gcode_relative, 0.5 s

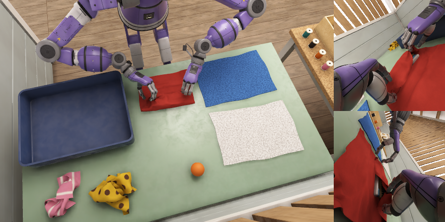R 407 -96 45, 68 -1 -73, 37 87 34, 34, tips 15 23 124, 21 71 125, 4 71 125, -13 71 122. L 405 97 36, 26 -19 -95, -78 54 -32, 34, tips 15 -22 124, 21 -71 125, 5 -71 125, -12 -71 122. Base. Camera 883 -133 1040, -36 10 -93, 25 97 1

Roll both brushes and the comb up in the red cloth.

T1 G91 G1 X-14.2 Y-1.5 Z5.3 A-0.6 B9.1 C1.5 S33.3
T2 G91 G1 X-14.1 Y1.7 Z6.6 A3.9 B5.0 C-5.6 S34.1
